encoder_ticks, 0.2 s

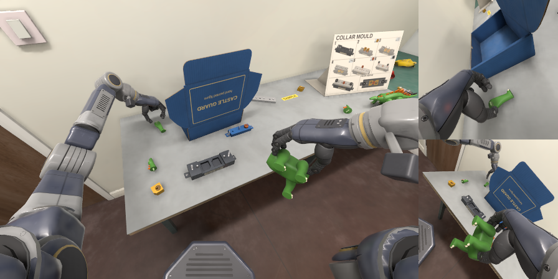R joints 85 92 -48 128 116 -83 6, 313 -202 1021, 0 0 -100, 71 71 0, 69, tips 13 6 124, 21 88 125, 4 91 125, -12 83 121, -28 85 109. L joints 30 73 -48 37 77 -78 -55, 672 259 846, -1 -2 -100, -61 79 -1, 44, tips 15 -18 124, 24 -76 125, 7 -76 125, -10 -40 66, -21 -39 60. Torso joints 469. Base. Head 0 49. Camera 112 -1 1327, 66 0 -75, 0 -100 0
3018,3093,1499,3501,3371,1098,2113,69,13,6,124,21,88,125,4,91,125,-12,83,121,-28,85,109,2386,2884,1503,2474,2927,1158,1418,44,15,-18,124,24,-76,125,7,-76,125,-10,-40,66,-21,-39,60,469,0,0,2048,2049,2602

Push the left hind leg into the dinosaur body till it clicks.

3016,3095,1499,3500,3371,1099,2115,54,13,29,122,20,73,124,5,82,124,-12,84,121,-28,85,109,2383,2884,1505,2466,2927,1164,1410,44,15,-17,124,24,-76,125,7,-77,125,-10,-40,66,-21,-39,60,469,0,0,2048,2050,2602
